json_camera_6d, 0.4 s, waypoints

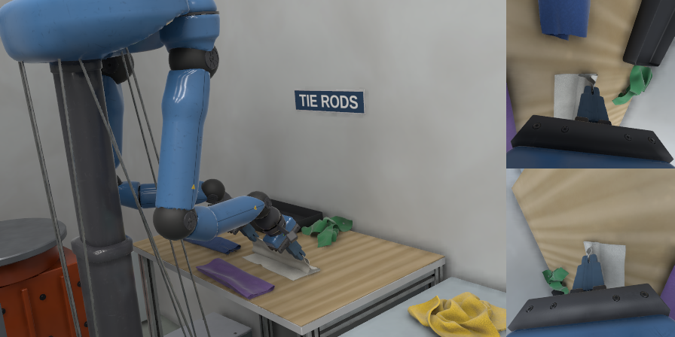R 131 247 1693, 54 67 51, -58 73 -34, 2. L -1 217 1883, 54 67 51, 59 -74 34, 2. Base. Camera 1544, -9 -97 -22
{"right": {"position": [0.131, 0.247, 1.693], "rotation": [0.607, 0.114, -0.787, -0.585, 0.734, -0.345], "gripper": 0.002}, "left": {"position": [-0.001, 0.217, 1.883], "rotation": [-0.603, -0.116, 0.789, 0.586, -0.735, 0.340], "gripper": 0.002}, "base": [0.000, 0.000, 0.000]}

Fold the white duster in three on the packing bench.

{"right": {"position": [0.155, 0.218, 1.707], "rotation": [0.608, 0.115, -0.786, -0.651, 0.639, -0.410], "gripper": 0.000}, "left": {"position": [0.022, 0.188, 1.896], "rotation": [-0.608, -0.116, 0.785, 0.650, -0.640, 0.409], "gripper": 0.000}, "base": [0.000, 0.000, 0.000]}
